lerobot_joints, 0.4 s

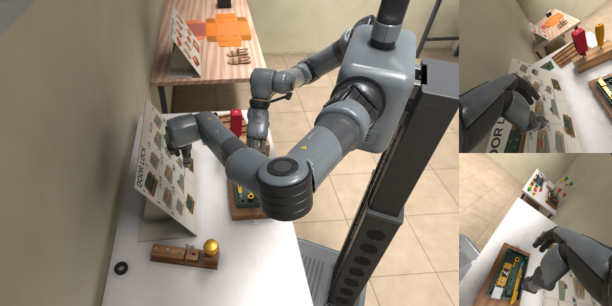R joints 36 27 -59 131 55 -82 -15, 326 94 243, 7 -6 -100, -23 97 -8, 71, tips 17 3 123, 28 90 124, 6 91 124, -13 40 66. L joints 35 93 -48 125 87 -38 -2, 518 257 274, 1 0 -100, -71 71 -1, 38, tips 17 -20 124, 26 -74 125, 6 -74 124, -13 -40 67. Torso joints 850. Base. Camera 89 897 1005, 29 -67 -69, -92 -39 -1
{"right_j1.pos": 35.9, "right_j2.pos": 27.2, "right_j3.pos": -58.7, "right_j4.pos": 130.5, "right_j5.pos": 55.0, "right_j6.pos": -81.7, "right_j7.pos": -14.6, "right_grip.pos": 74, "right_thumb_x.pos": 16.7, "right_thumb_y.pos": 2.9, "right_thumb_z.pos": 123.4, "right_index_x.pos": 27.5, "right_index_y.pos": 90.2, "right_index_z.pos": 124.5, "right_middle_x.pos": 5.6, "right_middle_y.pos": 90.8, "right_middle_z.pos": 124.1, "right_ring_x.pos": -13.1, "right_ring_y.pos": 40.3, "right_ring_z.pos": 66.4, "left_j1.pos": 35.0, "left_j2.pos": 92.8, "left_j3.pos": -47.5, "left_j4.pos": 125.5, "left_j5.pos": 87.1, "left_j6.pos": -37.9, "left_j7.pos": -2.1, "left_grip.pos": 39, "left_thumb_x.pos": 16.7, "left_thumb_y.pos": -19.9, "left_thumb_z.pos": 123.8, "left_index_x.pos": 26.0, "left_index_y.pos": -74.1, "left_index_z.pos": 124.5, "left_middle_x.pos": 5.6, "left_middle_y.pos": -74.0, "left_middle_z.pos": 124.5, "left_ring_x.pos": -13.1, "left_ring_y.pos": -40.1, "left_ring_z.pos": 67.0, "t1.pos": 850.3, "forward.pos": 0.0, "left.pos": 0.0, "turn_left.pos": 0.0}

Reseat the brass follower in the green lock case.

{"right_j1.pos": 22.8, "right_j2.pos": 19.2, "right_j3.pos": -72.8, "right_j4.pos": 124.0, "right_j5.pos": 9.1, "right_j6.pos": -79.8, "right_j7.pos": 22.1, "right_grip.pos": 37, "right_thumb_x.pos": 16.7, "right_thumb_y.pos": 21.2, "right_thumb_z.pos": 123.4, "right_index_x.pos": 25.7, "right_index_y.pos": 70.3, "right_index_z.pos": 124.5, "right_middle_x.pos": 5.6, "right_middle_y.pos": 70.8, "right_middle_z.pos": 124.1, "right_ring_x.pos": -13.3, "right_ring_y.pos": 40.2, "right_ring_z.pos": 65.7, "left_j1.pos": 35.0, "left_j2.pos": 92.8, "left_j3.pos": -47.5, "left_j4.pos": 125.4, "left_j5.pos": 87.1, "left_j6.pos": -37.9, "left_j7.pos": -2.2, "left_grip.pos": 39, "left_thumb_x.pos": 17.0, "left_thumb_y.pos": -19.8, "left_thumb_z.pos": 123.8, "left_index_x.pos": 25.9, "left_index_y.pos": -74.5, "left_index_z.pos": 124.5, "left_middle_x.pos": 5.6, "left_middle_y.pos": -73.2, "left_middle_z.pos": 124.5, "left_ring_x.pos": -13.1, "left_ring_y.pos": -40.6, "left_ring_z.pos": 66.8, "t1.pos": 850.8, "forward.pos": 0.0, "left.pos": 0.0, "turn_left.pos": 0.0}
